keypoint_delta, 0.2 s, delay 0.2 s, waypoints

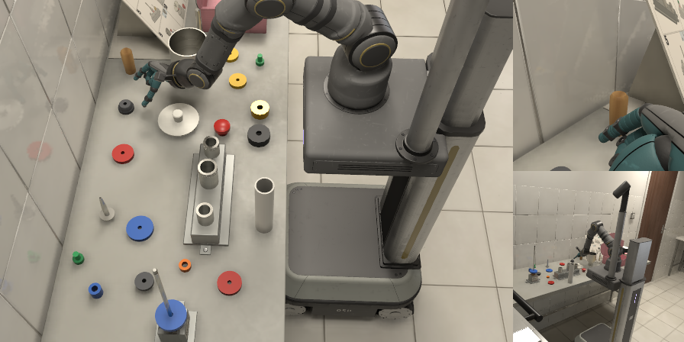R -287 1146 978, -66 72 -23, -33 0 95, 52, tips 13 -4 104, 13 83 106, 6 37 62. Base. Camera 1214, 0 84 54, 100 0 0

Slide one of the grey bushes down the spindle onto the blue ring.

R497505510499501503501501504t500500500i500500500m500500499 B501500501
